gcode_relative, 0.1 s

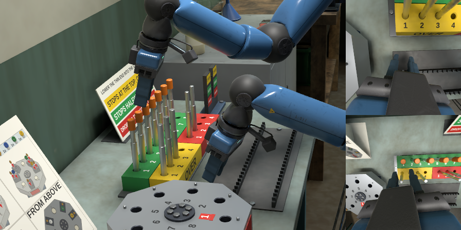R 577 137 231, 29 -3 -96, 4 -100 4, 32. L 419 174 63, 39 -12 -91, -30 -95 0, 28. Base. Camera 219 1328 681, 22 -90 -37, -98 -21 -8

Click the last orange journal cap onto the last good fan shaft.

M2
